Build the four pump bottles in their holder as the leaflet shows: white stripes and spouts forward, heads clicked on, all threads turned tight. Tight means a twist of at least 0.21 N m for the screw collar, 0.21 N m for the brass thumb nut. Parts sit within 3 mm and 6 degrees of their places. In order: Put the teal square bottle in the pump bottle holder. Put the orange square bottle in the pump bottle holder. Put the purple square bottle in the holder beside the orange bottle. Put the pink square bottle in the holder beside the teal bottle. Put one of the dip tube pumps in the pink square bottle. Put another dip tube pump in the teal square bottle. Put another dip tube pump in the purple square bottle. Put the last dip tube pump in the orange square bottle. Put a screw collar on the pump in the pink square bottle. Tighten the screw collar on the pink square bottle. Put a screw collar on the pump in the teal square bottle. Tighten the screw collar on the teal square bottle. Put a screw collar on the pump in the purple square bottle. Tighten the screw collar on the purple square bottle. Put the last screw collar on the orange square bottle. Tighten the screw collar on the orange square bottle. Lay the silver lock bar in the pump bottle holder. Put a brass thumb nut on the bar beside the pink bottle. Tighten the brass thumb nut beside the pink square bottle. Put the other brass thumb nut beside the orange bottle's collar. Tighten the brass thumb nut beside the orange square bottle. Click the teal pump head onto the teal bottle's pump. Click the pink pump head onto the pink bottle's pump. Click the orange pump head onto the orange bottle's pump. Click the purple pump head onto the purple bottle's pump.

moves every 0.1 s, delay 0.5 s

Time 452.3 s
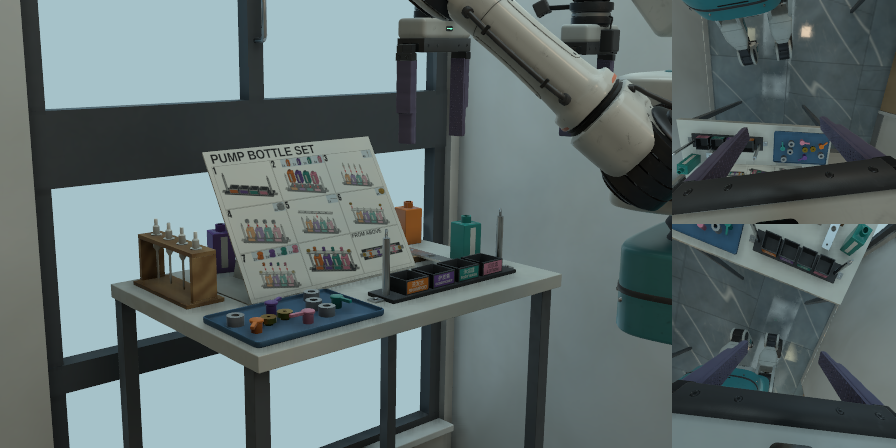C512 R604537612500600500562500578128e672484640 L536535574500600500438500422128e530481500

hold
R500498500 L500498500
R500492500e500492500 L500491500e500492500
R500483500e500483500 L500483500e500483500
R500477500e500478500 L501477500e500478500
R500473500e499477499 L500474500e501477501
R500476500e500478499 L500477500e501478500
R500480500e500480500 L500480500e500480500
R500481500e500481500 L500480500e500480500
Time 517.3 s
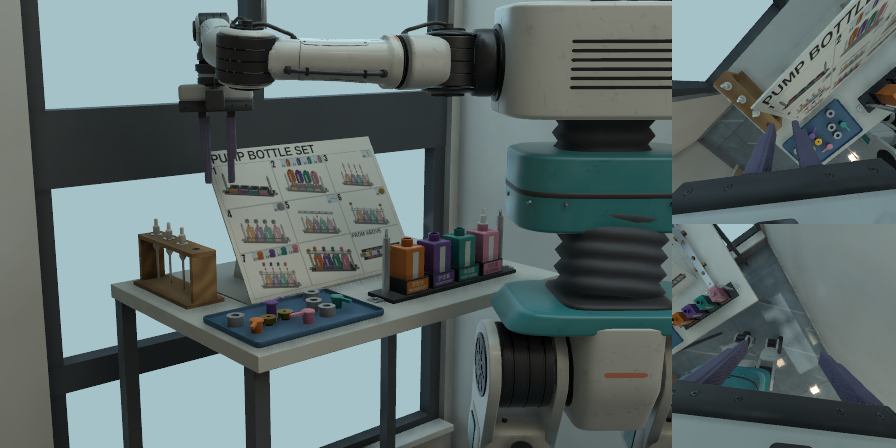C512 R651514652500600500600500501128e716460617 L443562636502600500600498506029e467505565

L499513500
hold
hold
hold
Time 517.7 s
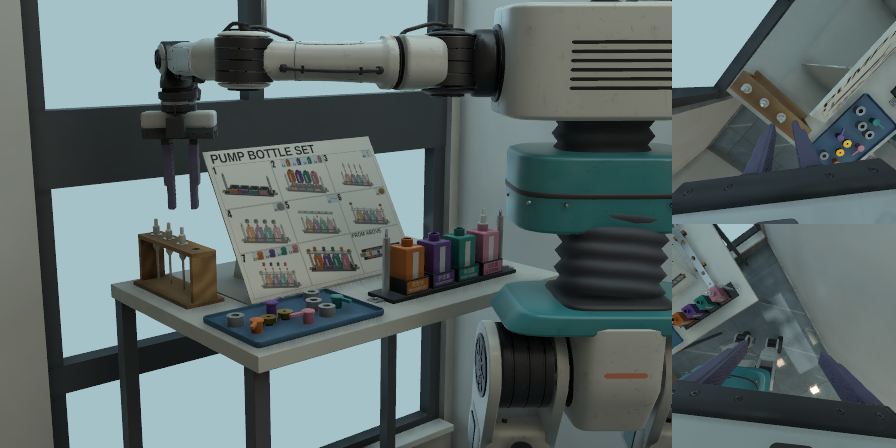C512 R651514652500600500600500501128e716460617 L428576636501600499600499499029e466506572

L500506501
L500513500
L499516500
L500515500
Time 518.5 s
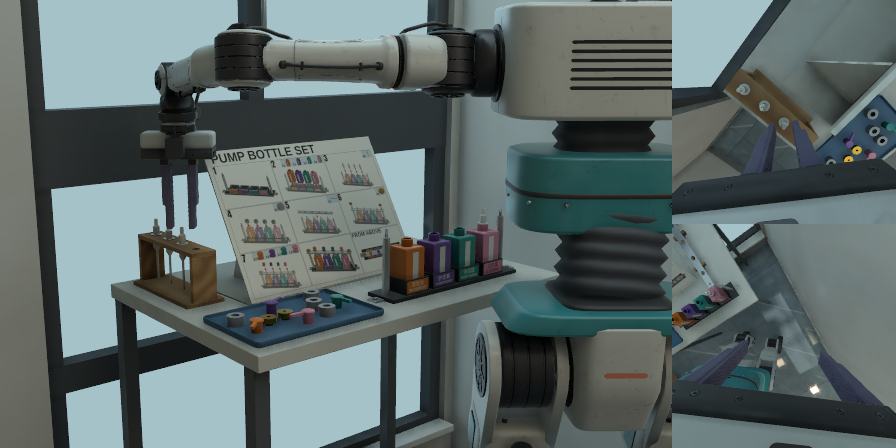C512 R651514652500600500600500501128e716460617 L427584637500600500600500500029e466506573

L500500500
L500500500500500500470
hold
hold
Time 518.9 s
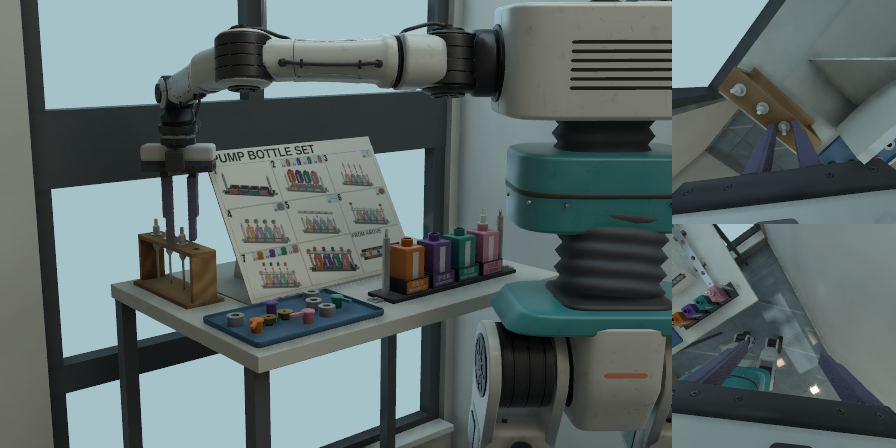C512 R651514652500600500600500501128e716460617 L427589637500600499600500500029e465506574

hold
hold
hold
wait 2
L500488500
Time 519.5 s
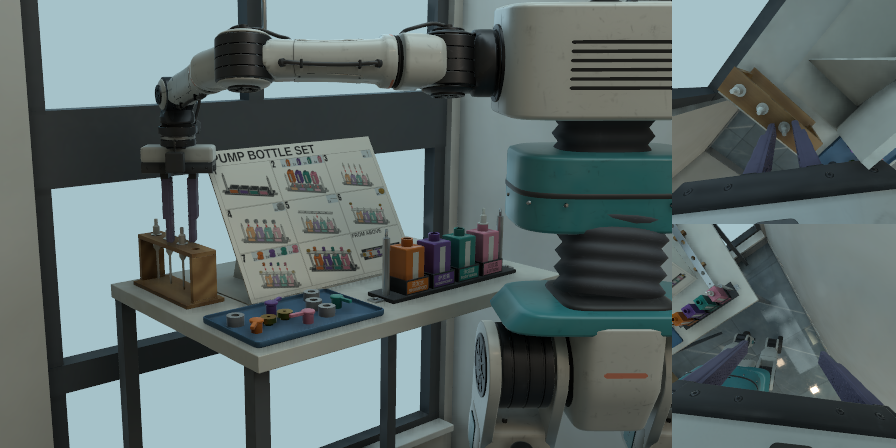C512 R651514652500600500600500501128e716460617 L427589637500600500600500500026e465506574

L500476500
L500467499
L500462499
L500460500e499503499
L501459500
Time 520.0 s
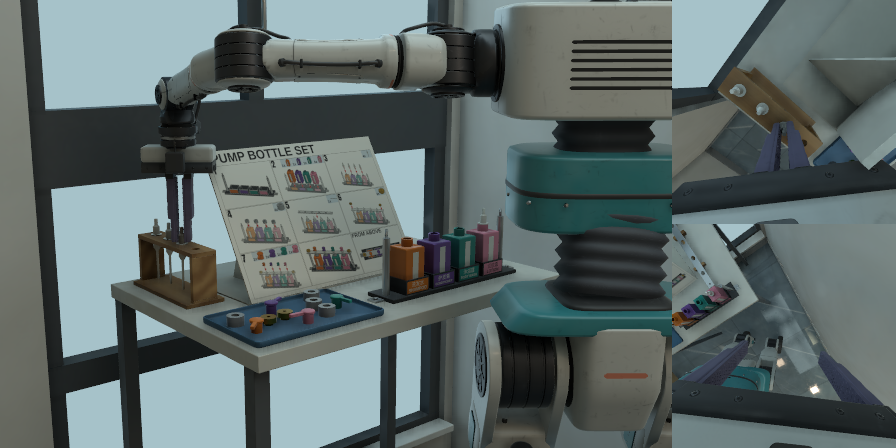C512 R651514652500600500600500501128e716460617 L427589637500600499600500499011e465506574

L506453500
L514449499
L530455496
L545466494
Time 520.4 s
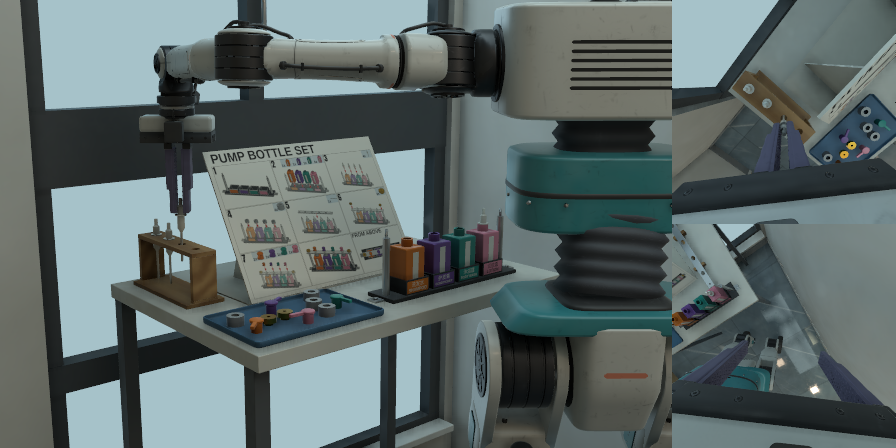C512 R651514652500600500600500501128e716460617 L427574637500600500600500500011e466505572

L555483492500500499500e505493479
L561497492e508483472
L564504492e509476475
L565506493e508479482
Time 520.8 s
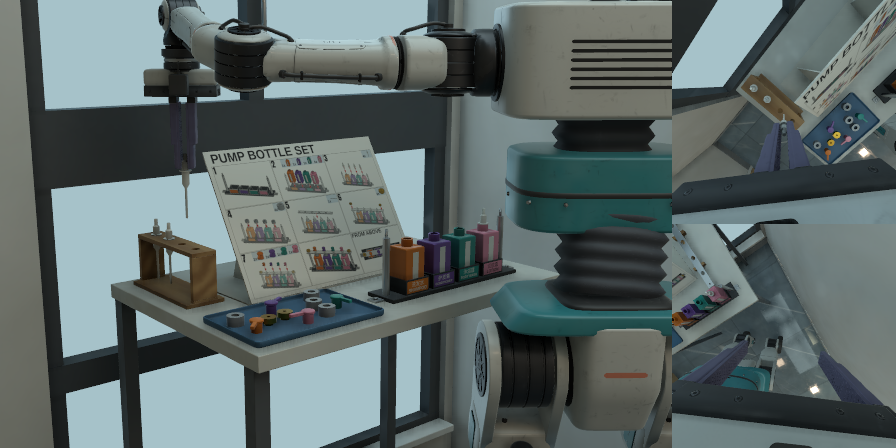C512 R651514652500600500600500501128e716460617 L432553636499600500600501500011e466506572

L565507495e505487490
L565508498e500498501
L565508503
L565508508
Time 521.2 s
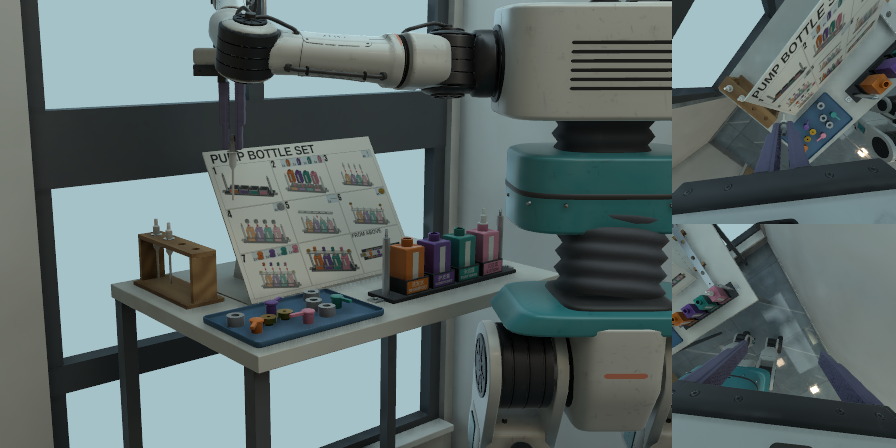C512 R651514652500600500600500501128e716460617 L456547633498600500600502500011e468502563

L564508512
L563508515
L562508519
L561507524
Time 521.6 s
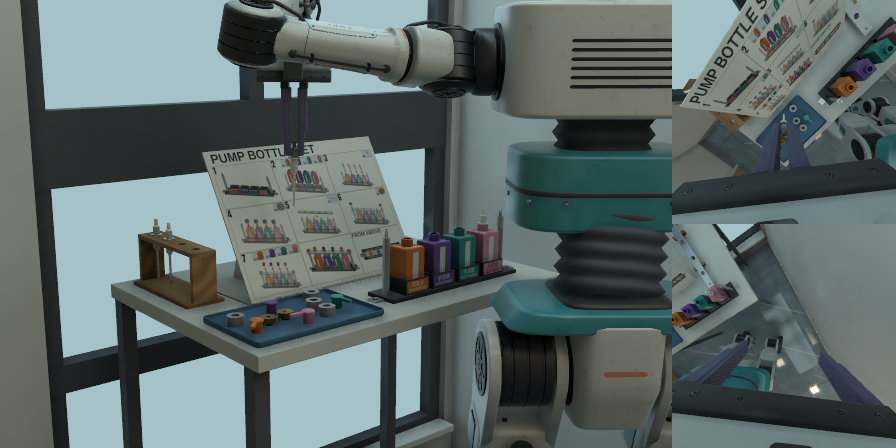C512 R651514652500600500600500501128e716460617 L484549632499600501600501500011e470496559

L558507527e516529588
L557507530e526519582
L556506531e530502570
L555506530e532487558
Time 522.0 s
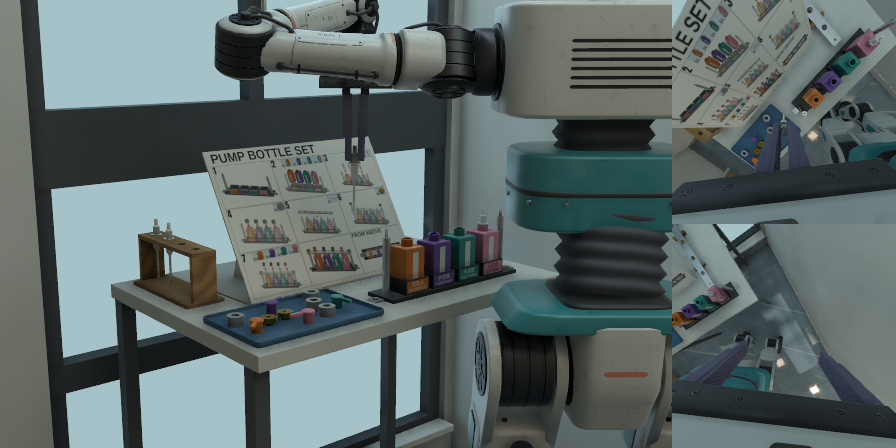C512 R651514652500600500600500501128e716460617 L511552638499600501600501500011e465501577

L551507528e532481547
L544510525e532488538
L530512517e522501523
L517512510e511506511
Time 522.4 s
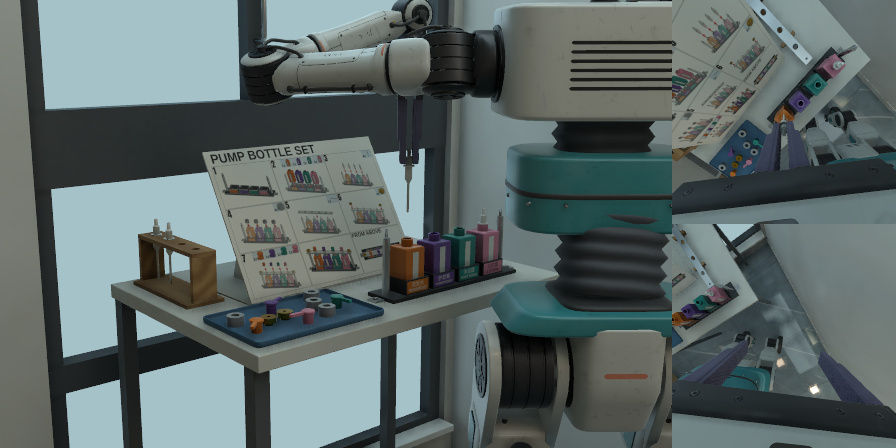C512 R651514652500600500600500501128e716460617 L536555650500600499600500500011e471513615

L507508504
hold
hold
hold
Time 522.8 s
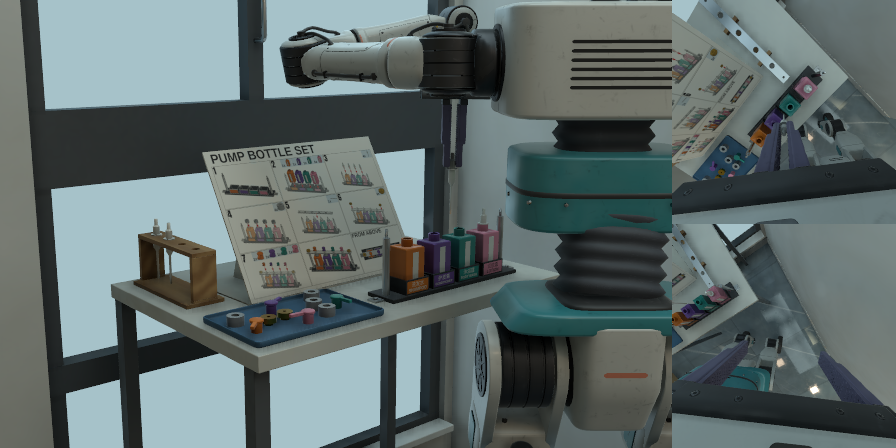C512 R652514652500600500600500501128e716460617 L556559662499600500600501500011e486507638

L500508500
L500516500
L500522500
L501526500
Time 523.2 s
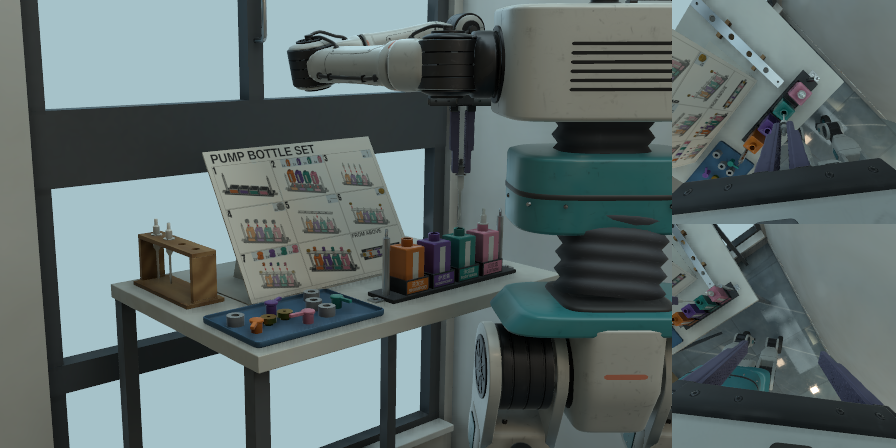C512 R651514652500600500600500501128e716460617 L559561663500600500600500500011e489509641

L500528500
L500527500
L500523500
L500518500
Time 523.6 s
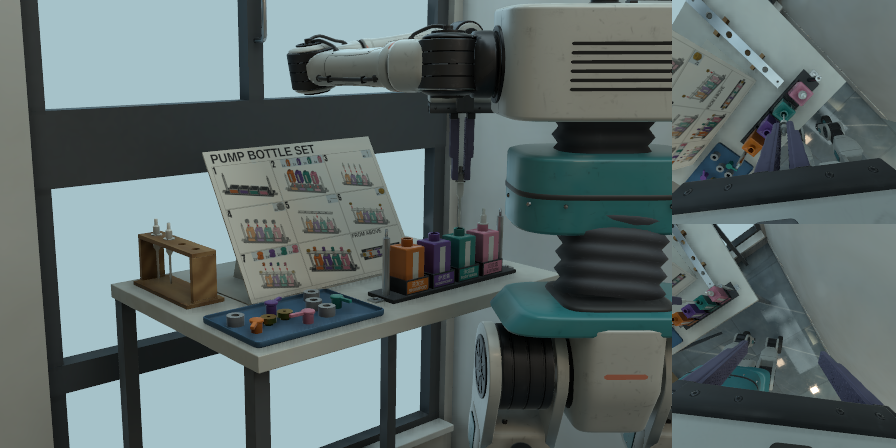C512 R651514652500600500600500501128e716460616 L559565663500600500600500500011e489511641

L500513500
L500511500
L500510500
L500510500
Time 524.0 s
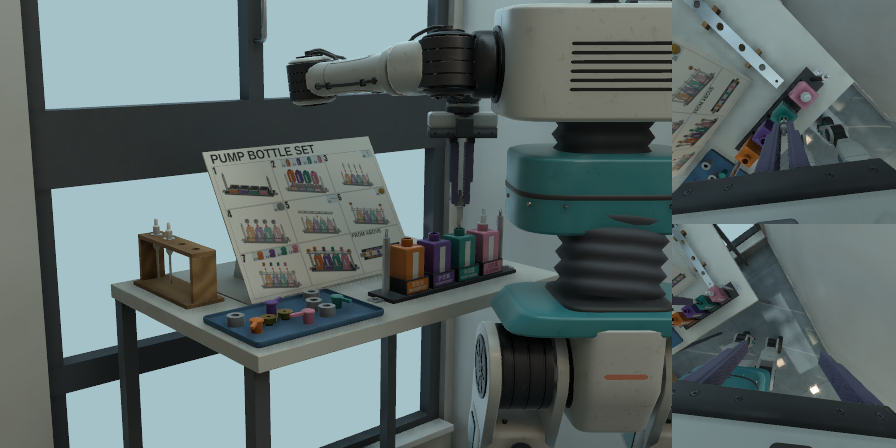C512 R651514652500600500600500501128e716460617 L559578663500600500600500500011e488516640

L500509500
L500508500
hold
hold
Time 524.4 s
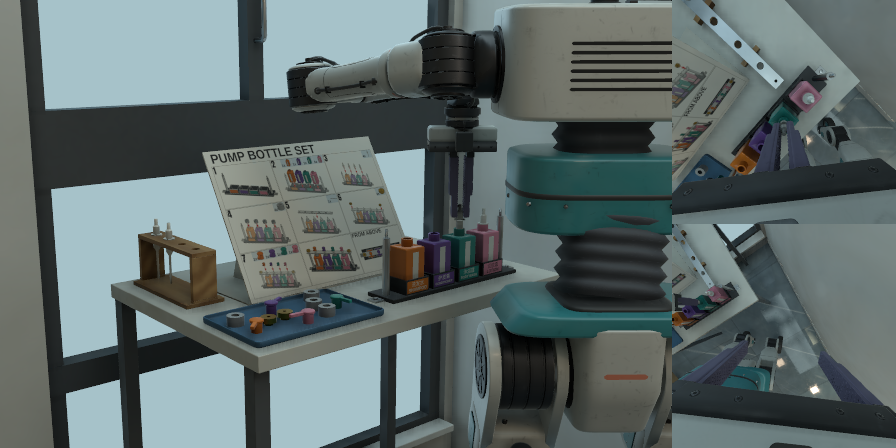C512 R651514652500600500600500501128e716460616 L559584663500600500600500500011e488519639

L500501500500500500515
hold
hold
hold
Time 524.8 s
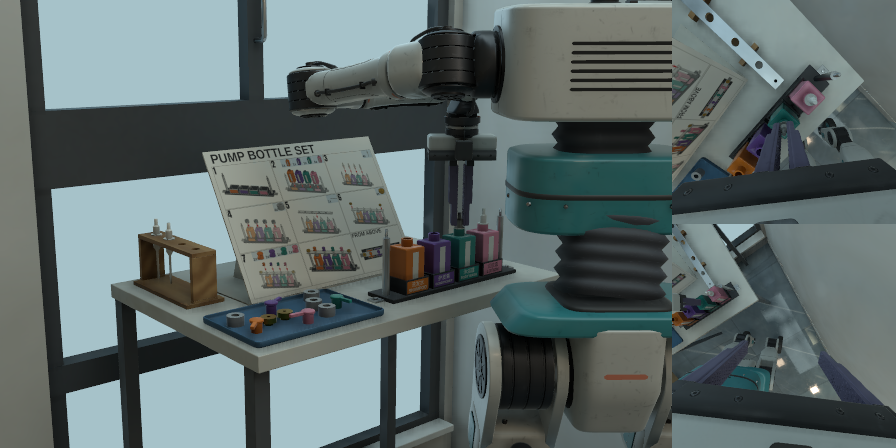C512 R651514652500600500600500501128e716460617 L559587664500600500600500500011e488521639

hold
hold
L500488500
L500475499500500500504
L495459497
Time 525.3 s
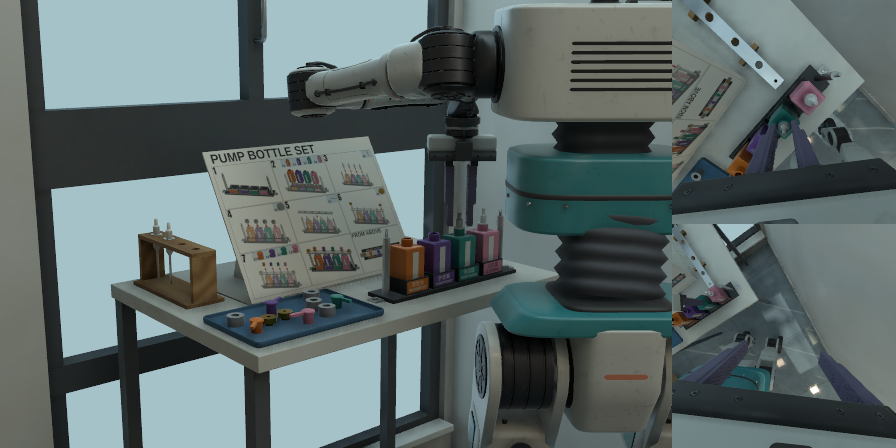C512 R651514652500600500600500501128e716460617 L559588664500600500600500500026e488521639

L487449494500501501500e492475495
L474452486499502501500e480475482
L462462479499503500500e471480467
L451477473499503500500e465489451
L446489470499504500500e462493437
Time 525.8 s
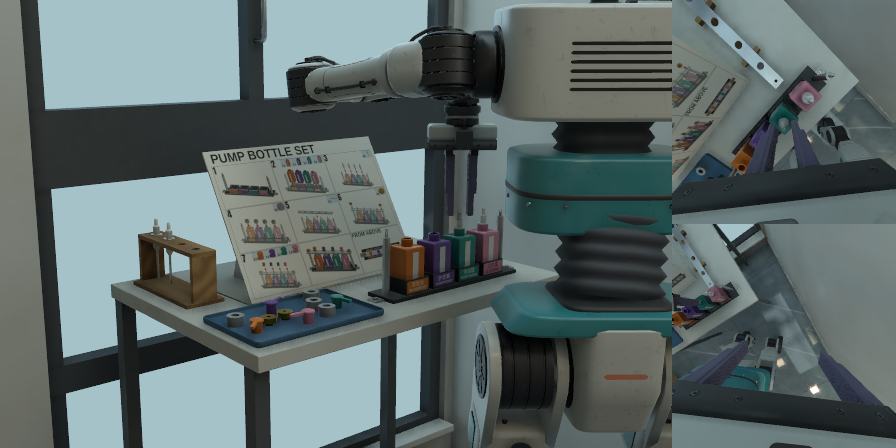C512 R651514652500600500600500501128e716460617 L559582663501600500600499500026e488519639

L444497469499504500500
L444498469499504501500
L443499469499504501500
L443499470499504501500
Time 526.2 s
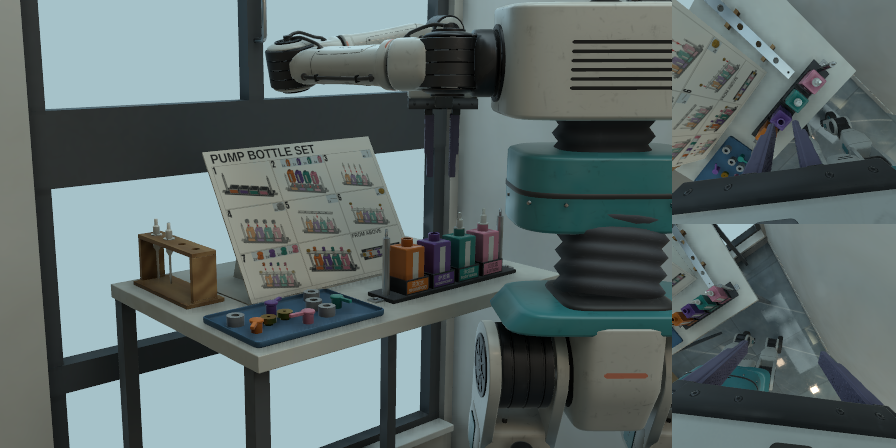C512 R651514652500600500600500501128e716460617 L546561656500600501600500496030e480509631

L441499473499504501500
L440499478500504500500
L438499484500504500500e512499450
L437499489499504501500e510501468
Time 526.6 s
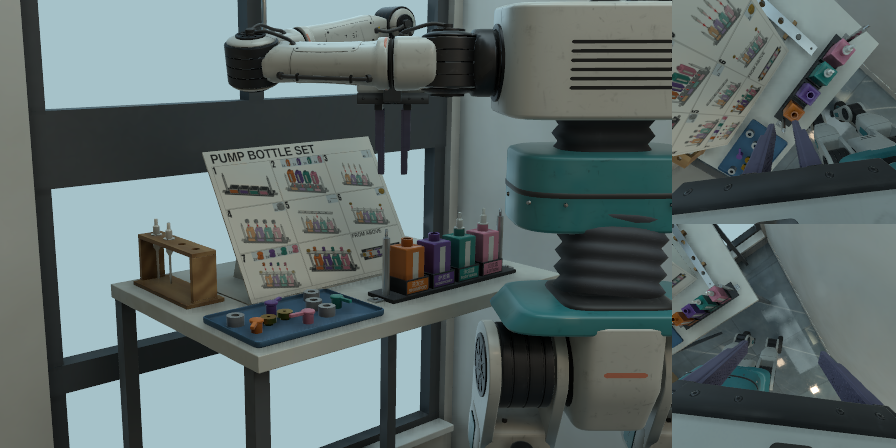C512 R651514652500600500600500501128e716460617 L522559643500600500600500490030e466507600

L436499496499504501500e506499482
L436499502500504501500e502499494
L436499508500505502500e497501508
L437499514500505502500
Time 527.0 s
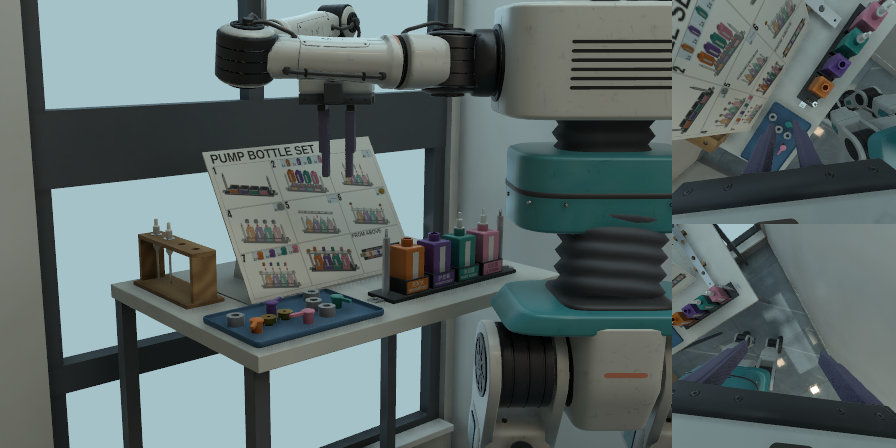C512 R651514652500600500600500501128e716460617 L496559632501600501599499484030e467504566

L439499519500504501500
L440499522500504501500
L440502523500505502500
L443508523500504502500
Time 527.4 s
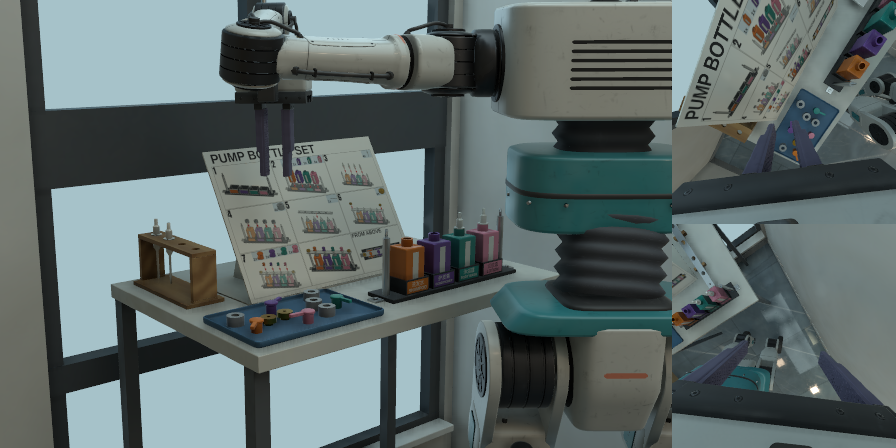C512 R651514652500600500600500501128e716460617 L469558631501600500597499478030e470504556

L451519520500503502500
L460531517500503502500
L471539512500502502500
L483542507500501502500
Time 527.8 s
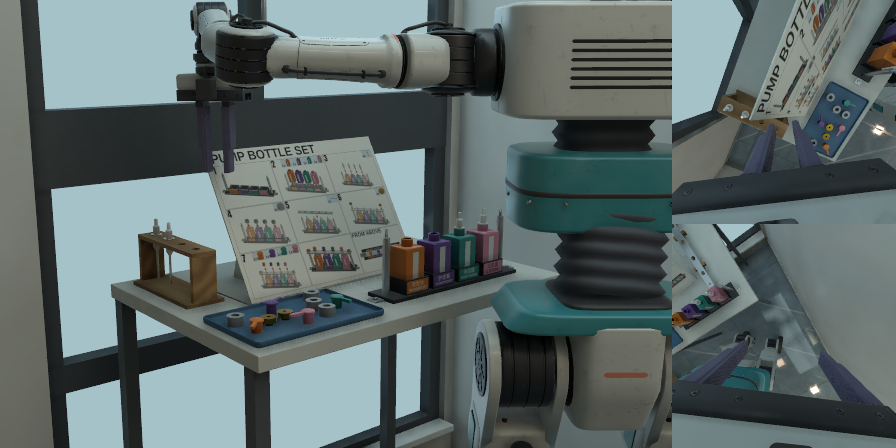C512 R651514652500600500600500501128e716460617 L442557638502600500596498471030e467504567

L492535503
L498524502
L500512502
L500504501
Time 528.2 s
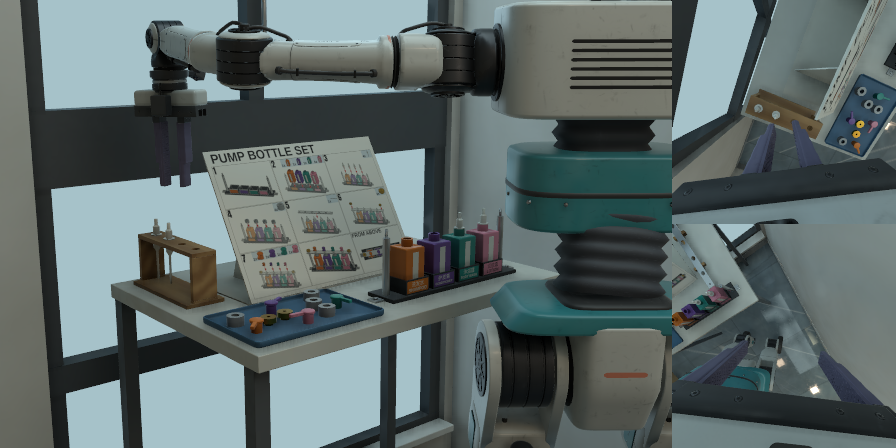C512 R651514652500600500600500501128e716460617 L422567645502600500594498466030e465506583

hold
hold
L500506501
L500513501
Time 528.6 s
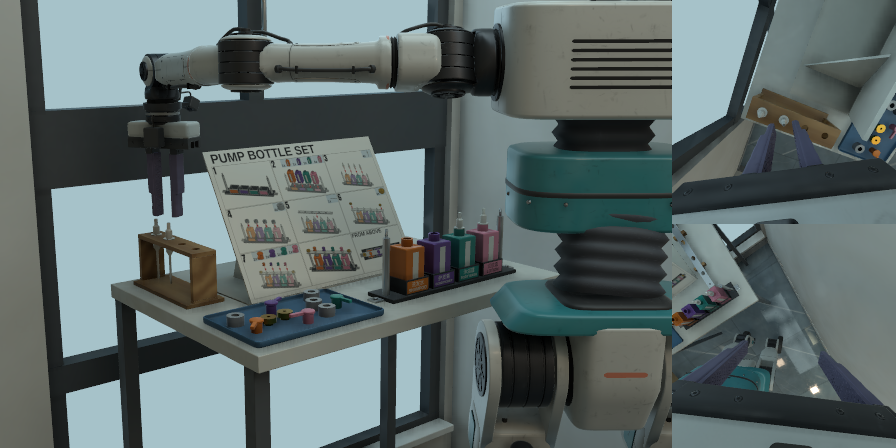C512 R651514652500600500600500501128e716460617 L419580647500600500594500466030e465507587

L500516501
L500515500
L500513500
L500510500
L500505500
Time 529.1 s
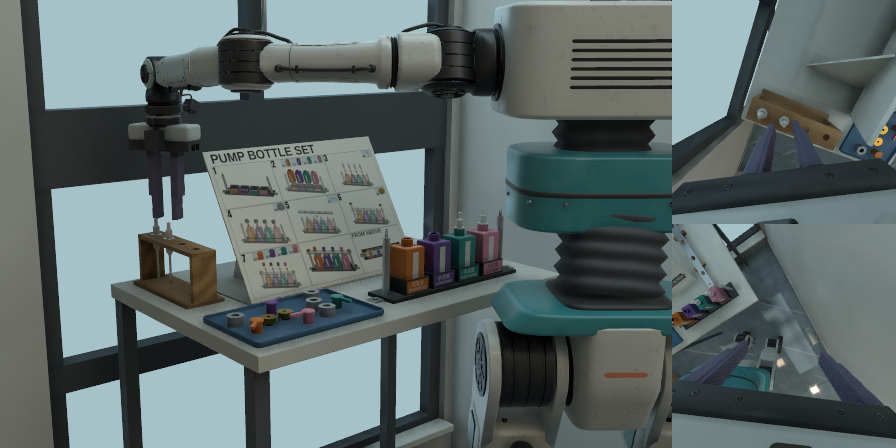C512 R651514652500600500600500501128e716460617 L419581647500600500594500466030e465508588

hold
L500500500
L500500500500500500470
hold
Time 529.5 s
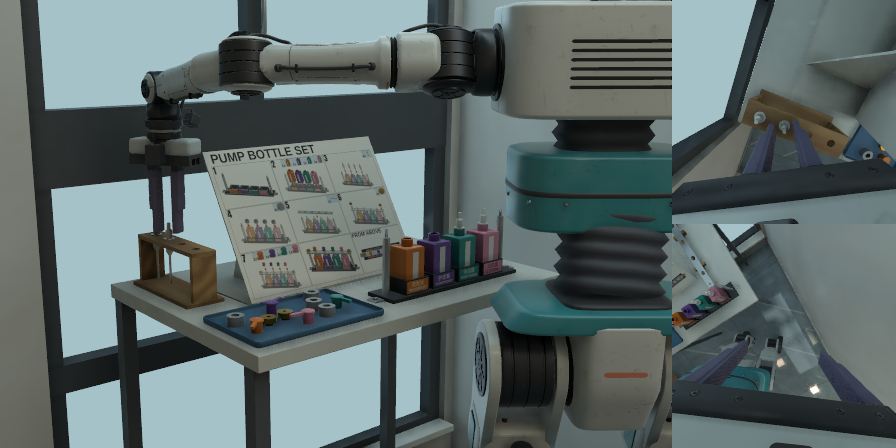C512 R651514652500600500600500501128e716460617 L419588647500600500594500466030e465508589

hold
hold
hold
hold
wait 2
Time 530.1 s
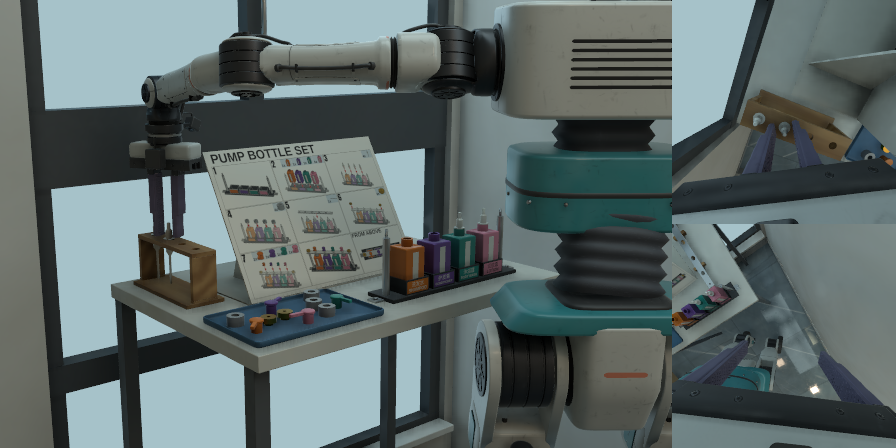C512 R651514652500600500600500501128e716460617 L419589647500600500594500466030e465509589

L500490500
L500478500
L500468500
L501463500
L501462500
L500461500
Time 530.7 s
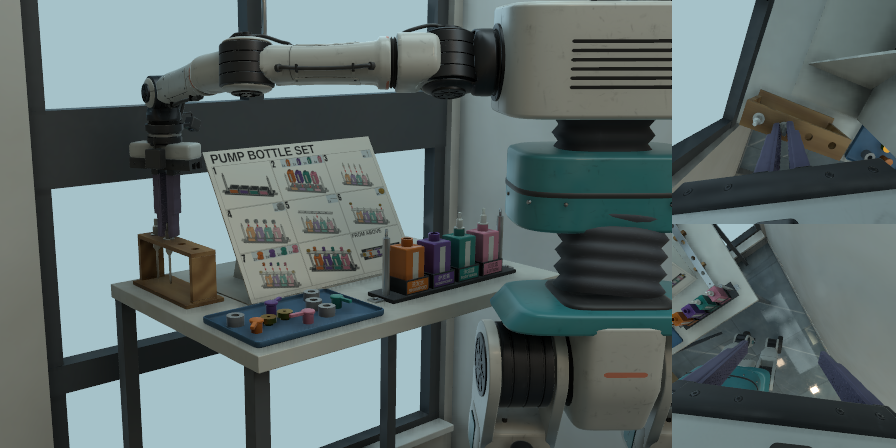C512 R651514652500600500600500501128e716460617 L419589647500600500594500465011e465509589

L500455500
L502449499
L510447497
L518450494
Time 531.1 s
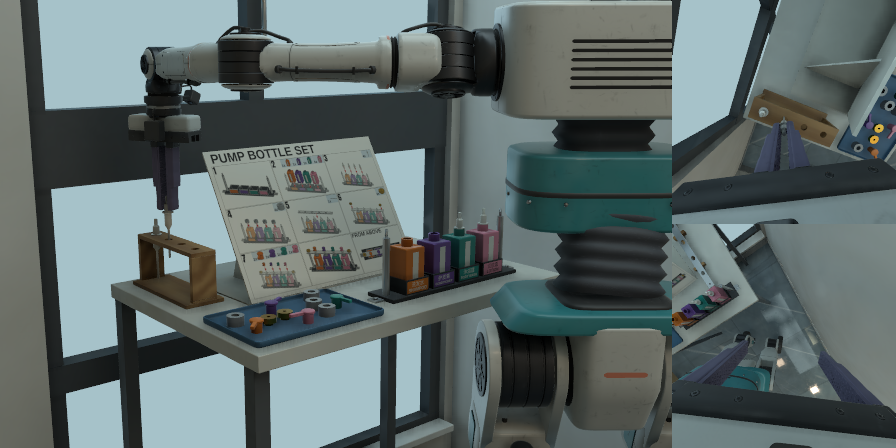C512 R651514652500600500600500501128e716460617 L419574647500600500594500466011e465507587

L520467494
L518486494
L516495495
L516495495
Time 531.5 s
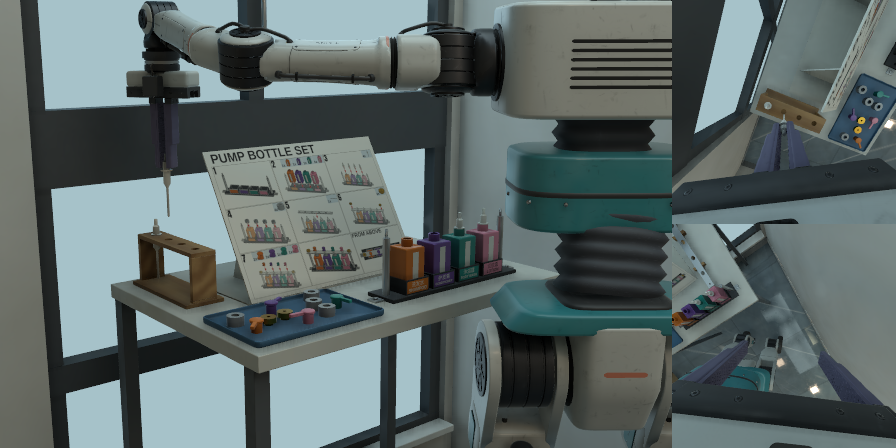C512 R651514652500600500600500501128e716460617 L420554647500600500594500466011e465506589

Re500500499 L516494495e500495487
L516494495
L522496493
L537499489
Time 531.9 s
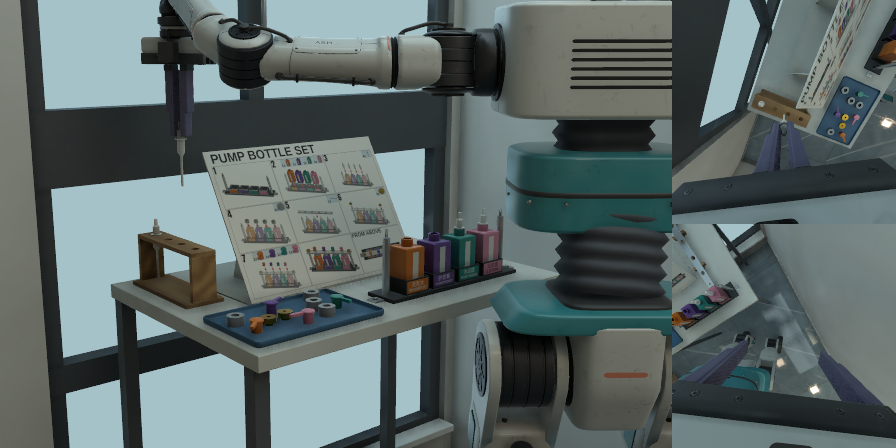C512 R651514652500600500600500501128e716460617 L428541644499600500594501466011e465505587

L552504484e508477458
L558506482e513467455
L560506484e515466464
L561506489
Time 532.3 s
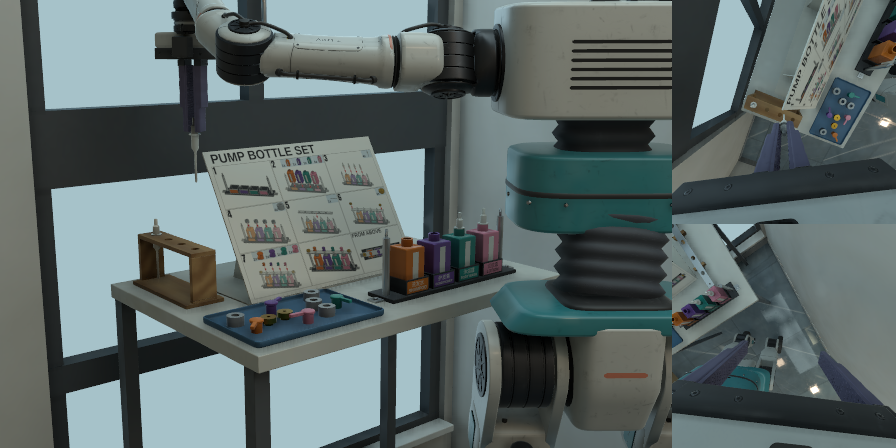C512 R651514652500600500600500501128e716460616 L435539642499600500594500466011e465503581

L561507493
L561507497
L561506501
L561507506
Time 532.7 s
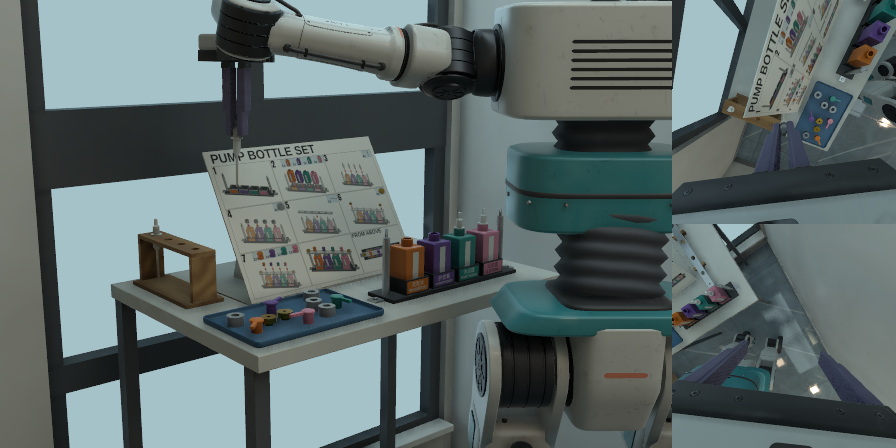C512 R651514652500600500600500501128e716460616 L457541635498600500594502466011e468494566

L559507511e485522541
L554506514e485536558
L550505516
L549506518e500550581
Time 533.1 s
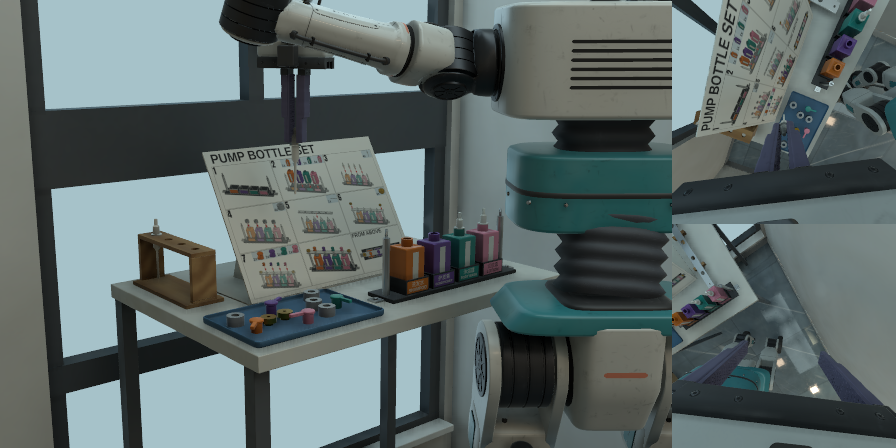C512 R651514652500600500600500501128e716460616 L484543633499600500594501466011e471488560

L549506520e512541581
L550507521e520522573
L552510520e524504562
L548516518e520494545
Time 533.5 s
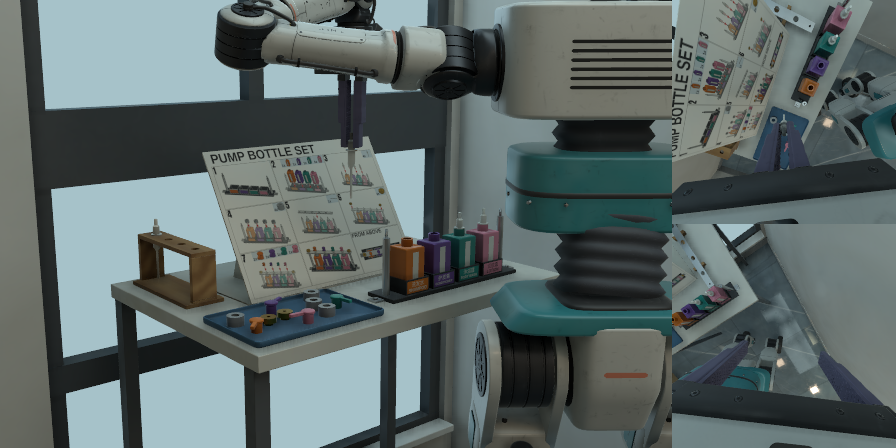C512 R651514652500600500600500501128e716460616 L509546637499600500594501466011e466497577

L539523515e516492530
L527525511e509496516
L514522506
L504515502501500499500
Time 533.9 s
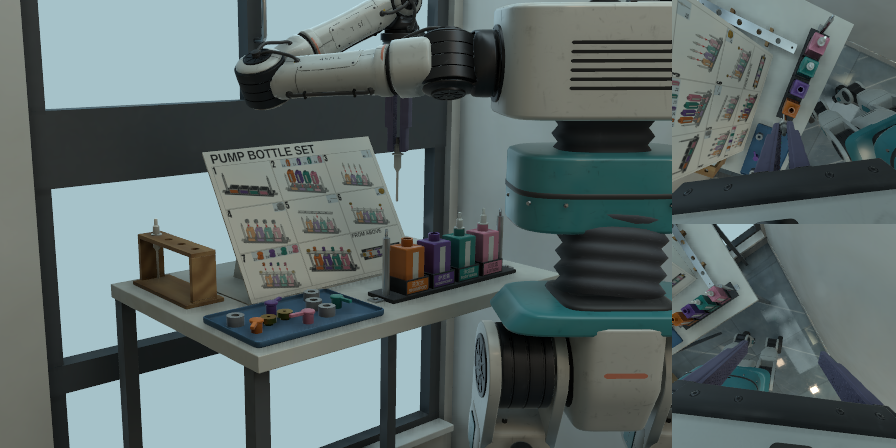C512 R651514652500600500600500501128e716460616 L530549646499600499594500466011e470514611

L500507500
hold
hold
L500508500
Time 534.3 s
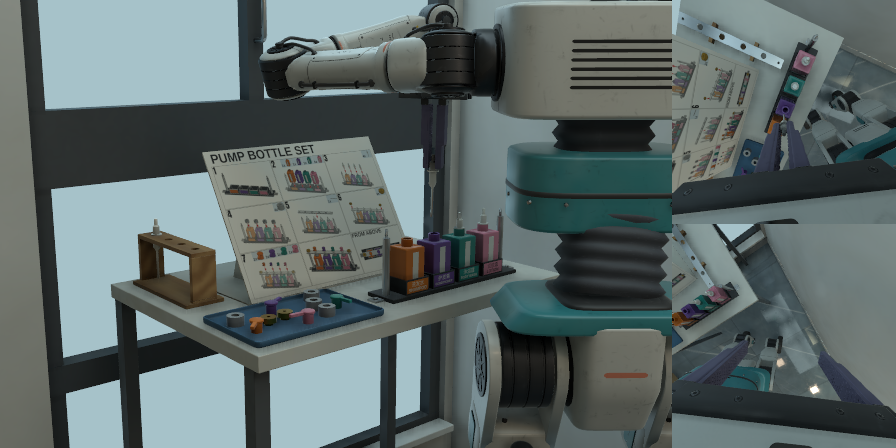C512 R651514652500600500600500501128e716460616 L545559652499600499594500465011e478512627

L500516500
L500522500
L501526500
L500527499
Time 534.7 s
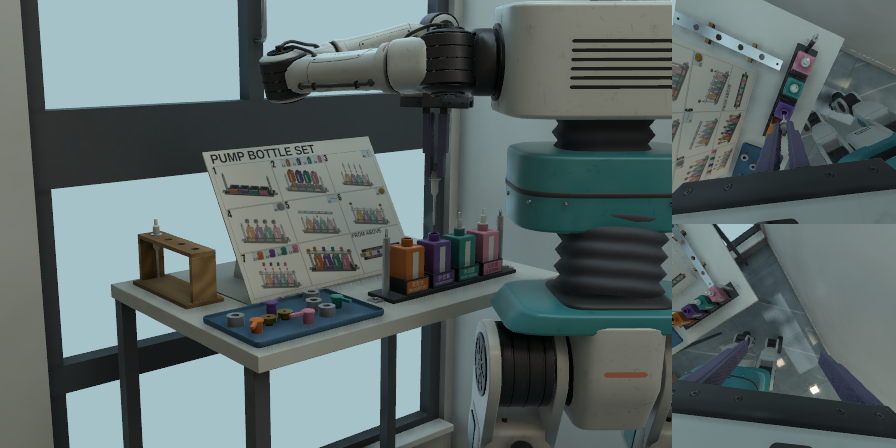C512 R651514652500600500600500501128e716460616 L546562652500600500594500465011e478513627

L500526499
L500522500
L500518501
L500514501
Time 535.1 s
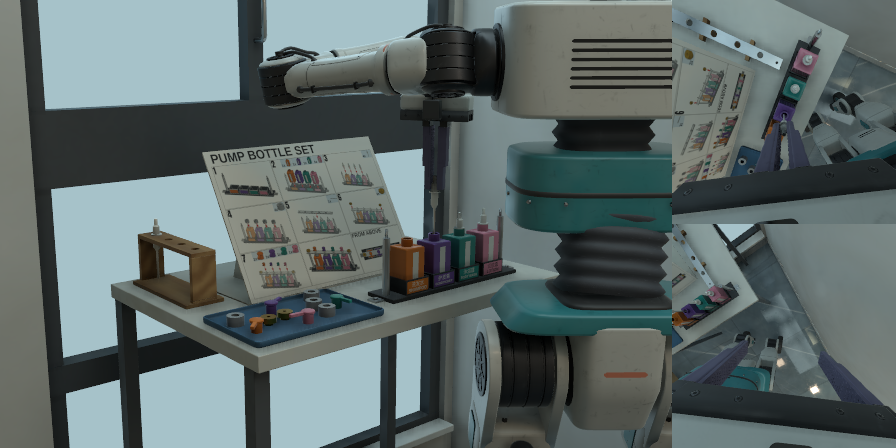C512 R651514652500600500600500501128e716460616 L546569652500600500594500466011e477516626

L500511500
L500509500
L500509500
L500509499
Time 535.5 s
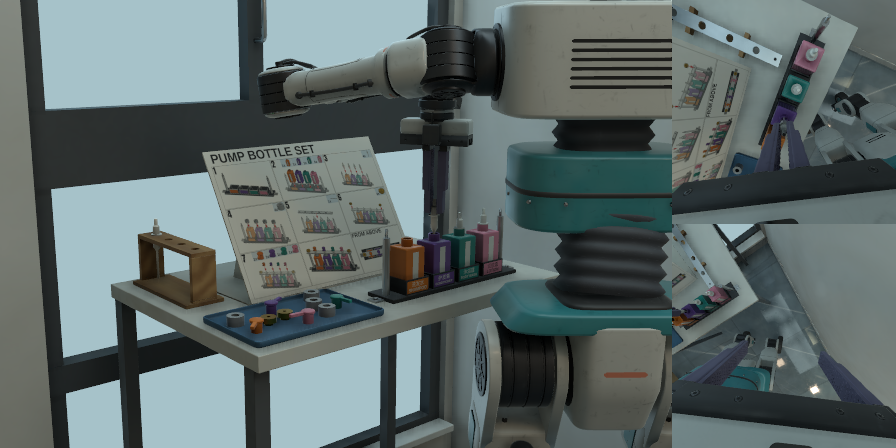C512 R651514652500600500600500501128e716460616 L546580652500600500594500465011e477521624

L500508500
L500505500
hold
hold
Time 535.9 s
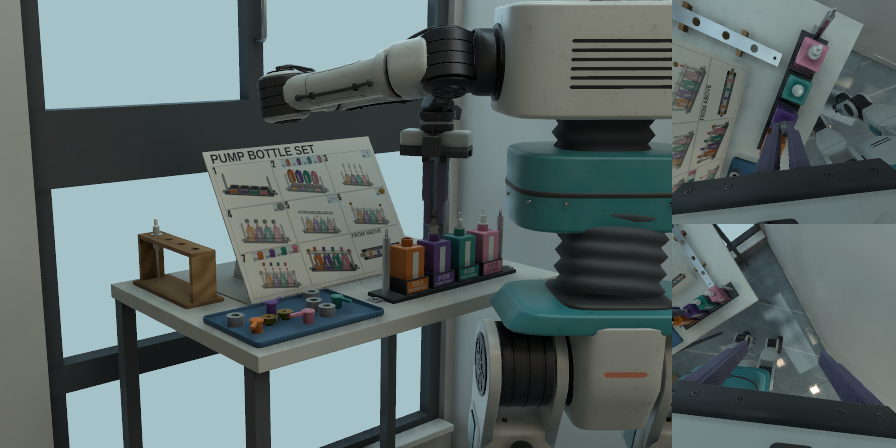C512 R651514652500600500600500501128e716460616 L546585652500600500594500465011e477523623

L500500500500500500514
hold
hold
hold
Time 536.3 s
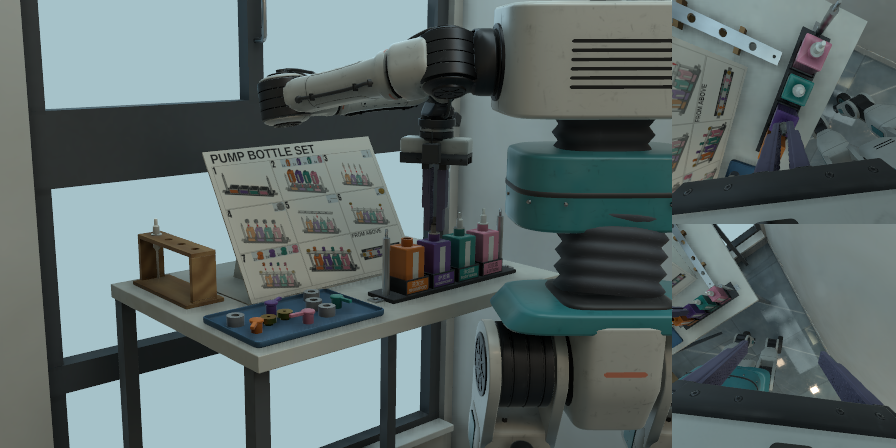C512 R651514652500600500600500501128e716460616 L546588652500600500594500465011e477524623

hold
hold
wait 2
L500489500
L500475500500500500503
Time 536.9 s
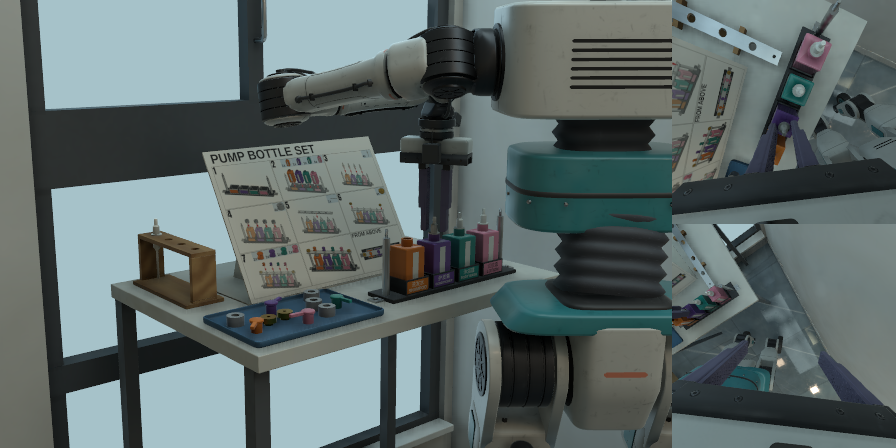C512 R651514652500600500600500501128e716460616 L546588652500600500594500465025e477524623

L500459500
L498447501e501477508
L490442501500500500500
L479444501500499500500
L464455501501499499500
L451468502501498499500
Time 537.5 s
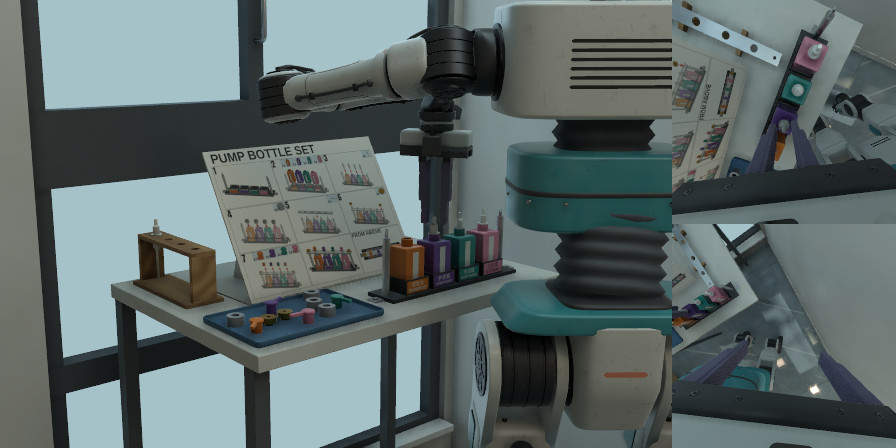C512 R651514652500600500600500501128e716460616 L546582652500600500594500465025e477522623

L442482502501498500500
L438492502502498500500
L437496502502497500500
L438497503503497500500
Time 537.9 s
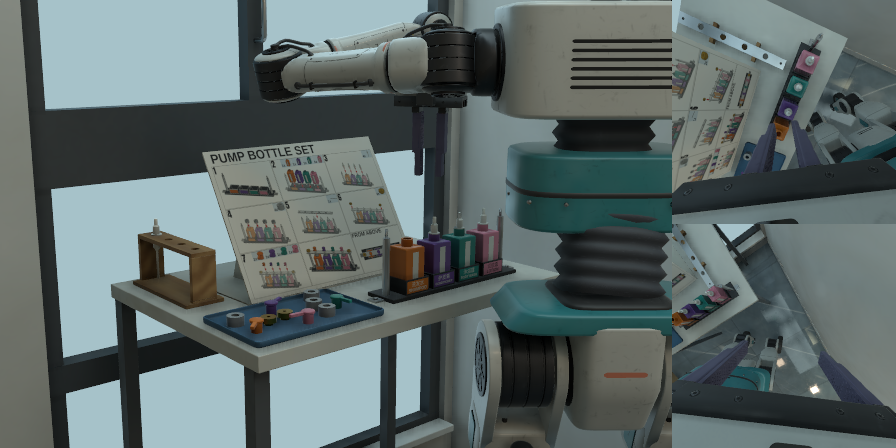C512 R652514652500600500600500501128e716460616 L543561652500600501594500466028e475512623

L438497503503498500500
L437497503503498500500
L437498503502498500500
L438498503503497500500e501498483
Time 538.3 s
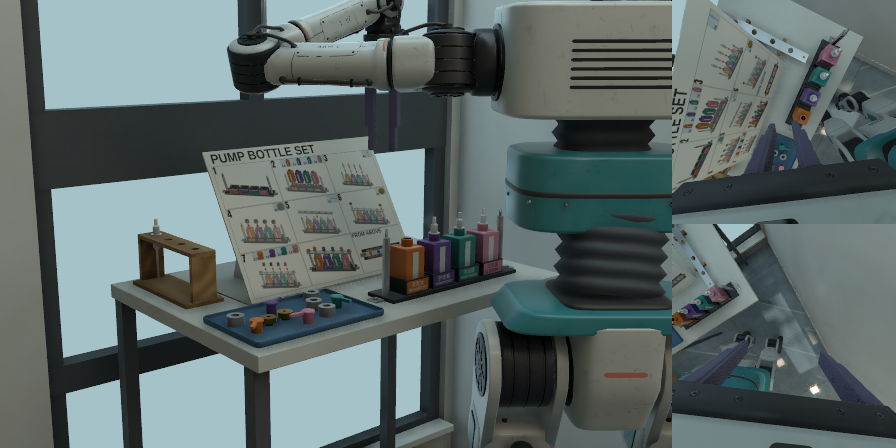C512 R651514652500600500600500501128e716460616 L517549653502600504595500468028e466507600

L438497503503497500500e501500489
L438497503503498500500e500501497
L437498504503498501500
L437498504503498501500
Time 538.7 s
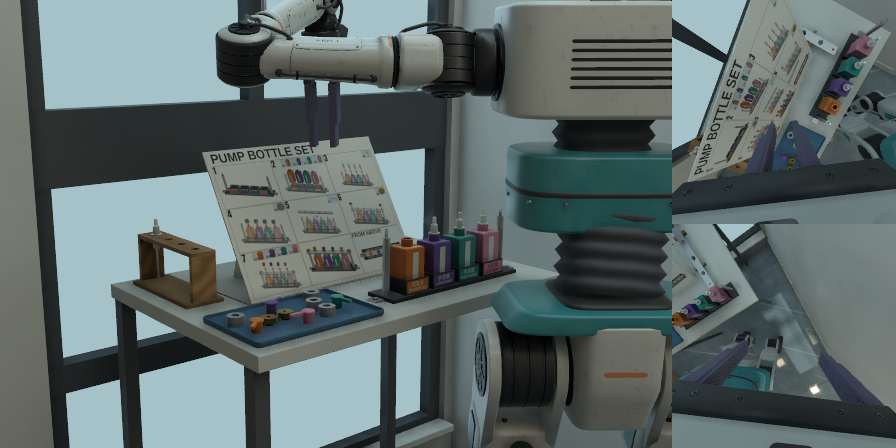C512 R651514652500600500600500501128e716460616 L490547654503600508596499472028e465504581

L438497504502497501500
L438498505502497501500
L440504505503498501500
L444512505503498501500
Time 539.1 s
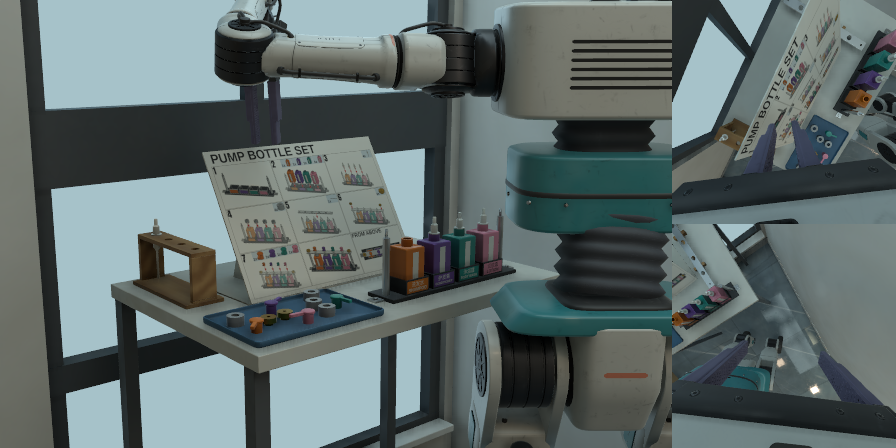C512 R651514652500600500600500501128e716460616 L462546655504599512597499475028e465503576

L454525504502498501500
L466536504
L478542503501499502500
L489544503
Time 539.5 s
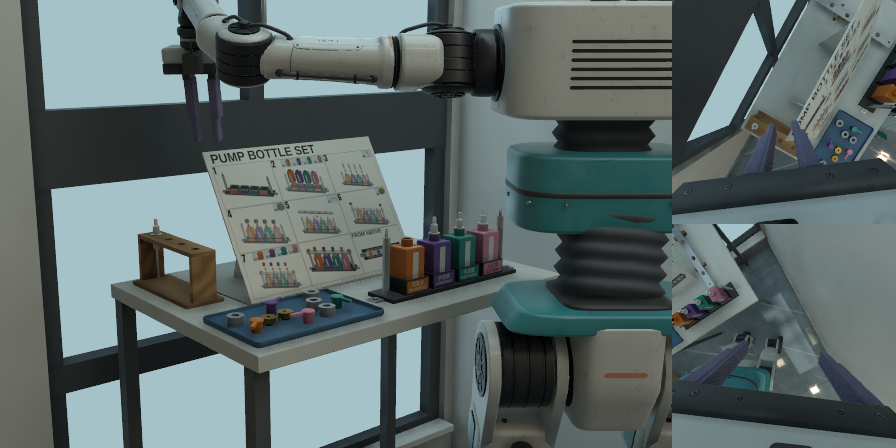C512 R651514652500600500600500501128e716460616 L434545656505599516598499479028e465505583

L496544502
L499542502
L500533501
L500522500
